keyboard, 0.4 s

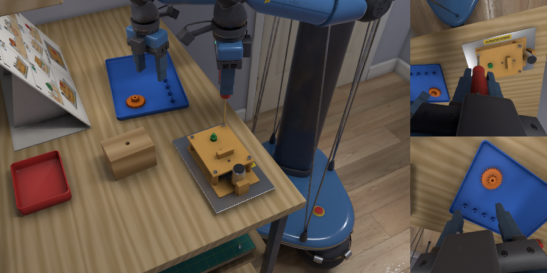R -140 615 841, 0 100 0, -84 0 55, 60. L 46 536 685, 0 100 0, 5 0 -100, 27. Base. Camera 723, 0 72 70, 100 0 0

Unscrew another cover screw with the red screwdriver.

L> r1 w1 e45 x26
